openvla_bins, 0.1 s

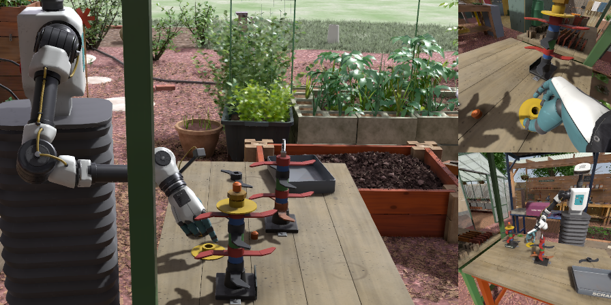R -46 206 1743, 47 79 39, 26 30 -92, 34, tips 15 12 124, 15 78 125, 6 44 74, -10 40 64, -22 40 58. Base. Camera 788, 1 -95 -31

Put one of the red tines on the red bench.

136 112 131 128 123 126 84 128 128 128 128 128 128 128 128 128 128 128 128 128 128 128 128 128 128
